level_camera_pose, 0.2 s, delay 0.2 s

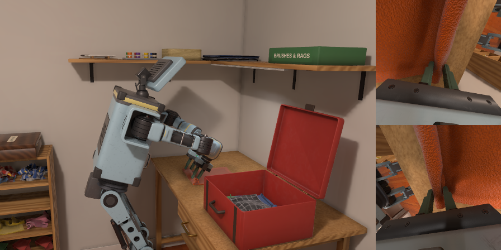R 57 734 1894, -49 86 -14, 83 51 23, 24. L 13 737 2068, -49 86 -15, -82 -51 -24, 24. Base. Camera 767, 0 21 98, 100 -2 0
R514683724451586486583551523024 L503684767451586485418449476024 B500500500

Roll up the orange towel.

R514683724463592489589538525018 L503684767462592489412460475017
